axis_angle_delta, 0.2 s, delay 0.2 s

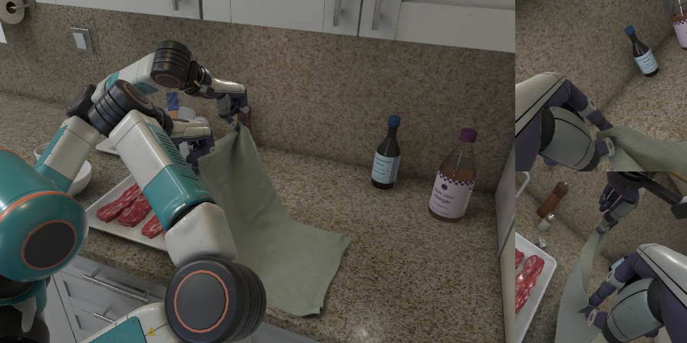R 427 102 269, 23 3 -97, 79 58 20, 0, tips 16 40 122, 21 55 121, 6 36 87, -8 31 78, -18 32 70. L 570 248 267, 23 -2 -97, -91 -37 -20, 0, tips 16 -40 122, 21 -55 121, 6 -37 87, -9 -32 78, -18 -32 70. Camera 282 -596 698, 31 79 -53, 93 -37 0

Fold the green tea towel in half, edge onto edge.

right position: -0.1 0.0 0.0; rotation: 0.18 -0.13 0.97 0.1; thumb: 0.0 0.5 -0.2; index: -0.1 -0.4 -0.2; middle: 0.0 0.0 0.0; ring: 0.0 0.0 0.0; little: 0.1 0.0 0.0
left position: -0.1 0.0 0.0; rotation: 0.01 -0.19 0.98 0.2; gripper: 0.0; thumb: 0.0 -0.6 -0.2; index: 0.0 0.5 -0.2; middle: 0.0 0.0 0.0; ring: 0.0 0.0 -0.1; little: 0.0 0.0 0.1
